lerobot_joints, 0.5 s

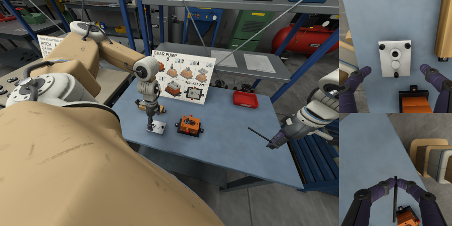R joints 109 -13 -129 49 -69 42 -24, 473 -85 193, -3 -3 -100, -100 5 3, 0, tips 0 -7 146, 0 8 145. L joints 98 66 -118 131 -71 -12 2, 258 371 81, 1 0 -100, 86 50 1, 91, tips 0 54 146, 0 -53 147. Torso joints 597. Base. Head 46 51. Camera 69 57 600, 43 45 -78, 72 -69 0
{"right_j1.pos": 109.0, "right_j2.pos": -13.2, "right_j3.pos": -129.1, "right_j4.pos": 49.4, "right_j5.pos": -69.4, "right_j6.pos": 42.2, "right_j7.pos": -23.9, "right_grip.pos": 0, "right_thumb_x.pos": 0.0, "right_thumb_y.pos": -7.3, "right_thumb_z.pos": 145.6, "right_index_x.pos": 0.0, "right_index_y.pos": 8.4, "right_index_z.pos": 145.4, "left_j1.pos": 97.5, "left_j2.pos": 65.8, "left_j3.pos": -118.3, "left_j4.pos": 130.7, "left_j5.pos": -70.9, "left_j6.pos": -12.3, "left_j7.pos": 2.5, "left_grip.pos": 72, "left_thumb_x.pos": 0.0, "left_thumb_y.pos": 53.9, "left_thumb_z.pos": 145.7, "left_index_x.pos": 0.0, "left_index_y.pos": -53.3, "left_index_z.pos": 146.5, "t1.pos": 596.7, "forward.pos": 0.0, "left.pos": 0.0, "turn_left.pos": 0.0, "pan.pos": 46.1, "tilt.pos": 51.4}

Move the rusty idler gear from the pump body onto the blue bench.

{"right_j1.pos": 109.1, "right_j2.pos": -13.1, "right_j3.pos": -129.0, "right_j4.pos": 49.6, "right_j5.pos": -69.4, "right_j6.pos": 42.1, "right_j7.pos": -23.9, "right_grip.pos": 0, "right_thumb_x.pos": 0.0, "right_thumb_y.pos": 16.1, "right_thumb_z.pos": 132.3, "right_index_x.pos": 0.0, "right_index_y.pos": -28.7, "right_index_z.pos": 119.4, "left_j1.pos": 104.7, "left_j2.pos": 65.4, "left_j3.pos": -117.0, "left_j4.pos": 134.0, "left_j5.pos": -75.7, "left_j6.pos": -5.7, "left_j7.pos": 6.8, "left_grip.pos": 53, "left_thumb_x.pos": 0.0, "left_thumb_y.pos": 40.9, "left_thumb_z.pos": 145.7, "left_index_x.pos": 0.0, "left_index_y.pos": -40.9, "left_index_z.pos": 146.5, "t1.pos": 596.3, "forward.pos": 0.0, "left.pos": 0.0, "turn_left.pos": 0.0, "pan.pos": 46.1, "tilt.pos": 51.4}
